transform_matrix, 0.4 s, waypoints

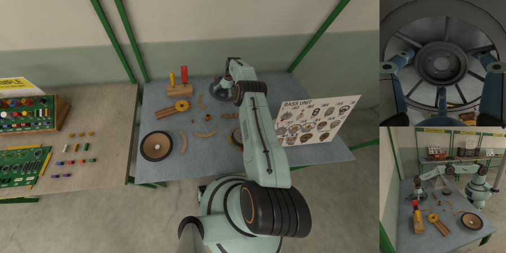R 699 -122 24, 4 -1 -100, -78 63 -3, 122, tips 0 -69 147, 60 35 147, -60 34 147. Base. Camera 34 203 751, 48 -5 -87, -10 -99 0
matrix: -0.626 -0.779 0.035 0.699 -0.780 0.626 -0.006 -0.122 -0.017 -0.031 -0.999 0.024; gripper: 0.122; thumb: 0.000 -0.069 0.147; index: 0.060 0.035 0.147; middle: -0.060 0.034 0.147
base: 0.000 0.000 0.000

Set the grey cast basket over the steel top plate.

matrix: -0.626 -0.779 0.036 0.699 -0.780 0.626 -0.007 -0.122 -0.017 -0.032 -0.999 0.021; gripper: 0.114; thumb: 0.000 -0.064 0.147; index: 0.057 0.033 0.147; middle: -0.056 0.032 0.147
